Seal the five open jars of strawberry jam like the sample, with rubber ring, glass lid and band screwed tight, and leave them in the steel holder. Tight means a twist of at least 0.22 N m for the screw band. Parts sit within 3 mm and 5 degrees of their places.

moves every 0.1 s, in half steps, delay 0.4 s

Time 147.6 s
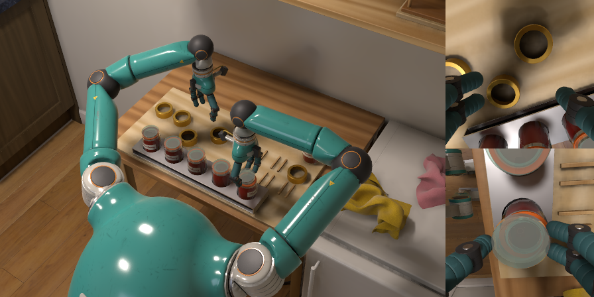C547 R505815518500600500556500583048t500467646i512532646m488532647e565761476 L476810580500600500551500414066t500542645i512459647m488459647e405774570

R508506501
R508508501
R503510500
R500512500
R500512500
R500512500
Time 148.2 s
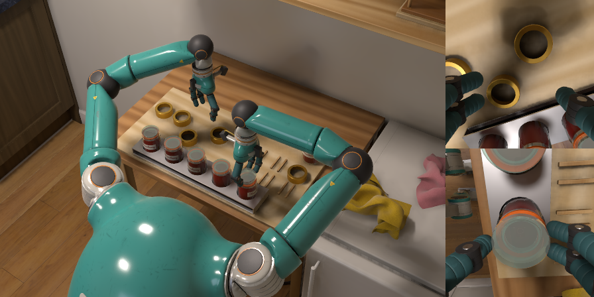C547 R506816519500600500556500583048t500467646i512532646m488532647e566761476 L476809581500600500551500414066t500542645i512459647m488459647e405773570

hold
R500500500
hold
hold
hold
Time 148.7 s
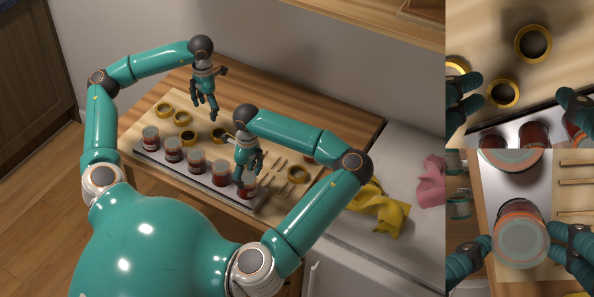C547 R506819519500600500556500583048t500467646i512532646m488532646e566763476 L476809580500600500551500414066t500542645i512459647m488459647e405773570

hold
hold
Ri500497500
Rt500503500i500498500m500498500
R500500500t500499500i500501500m500501500
Rt500498500i500502500m500502500
Rt500497500i500503500m500503500
Rt500496500i500504500m500504500
Rt500494500i500506500m500506500
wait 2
Ri500502500
hold
R500492500
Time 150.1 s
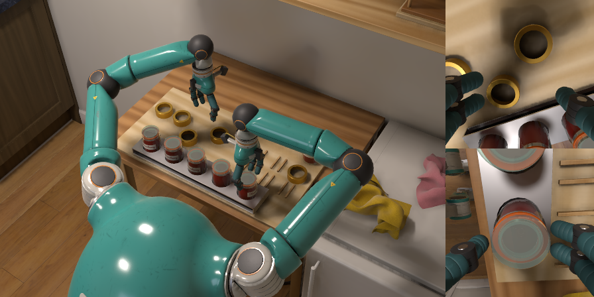C547 R506819519500600500556500583059t500461646i512537646m488538647e566763476 L476809580500600500551500414066t500542645i512459647m488459647e405774570

R500482500
R500468500
R500456500
R510456493
R524466482
R544468466
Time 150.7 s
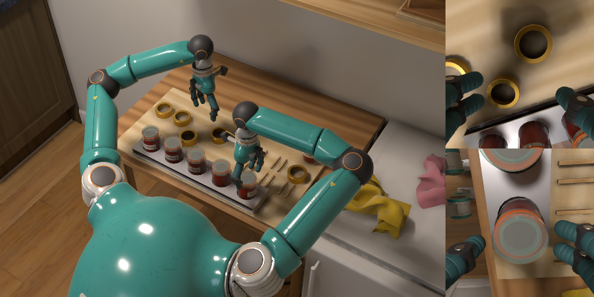C547 R506816519500600500556500583063t500459646i512540646m488540647e566762476 L476809580500600500551500414066t500542645i512459647m488459647e405774570

R562464452
R573462447
R574464446e539492417
R574468446
R573472444
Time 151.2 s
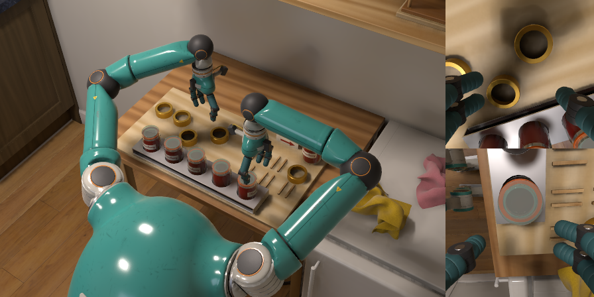C547 R513806513500600500556500583063t500459646i512540646m488540647e569758469 L476810581500600500551500414066t500542645i512459647m488459647e405774570

R573478444
R574480446
R574482446
R573486447
R574490446
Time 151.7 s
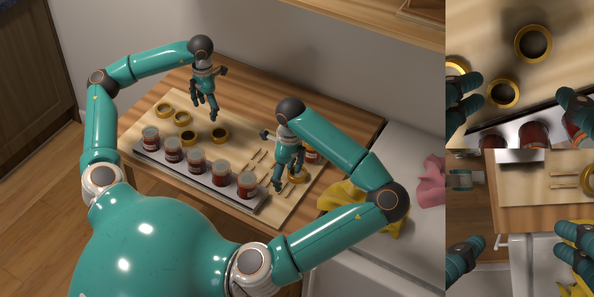C547 R533797498500600500556500583063t500459646i512540646m488540647e580757447 L476810580500600500551500414066t500542645i512459647m488459647e405773570

R573492444
R573494444
R574496446
R565498453
R549500462
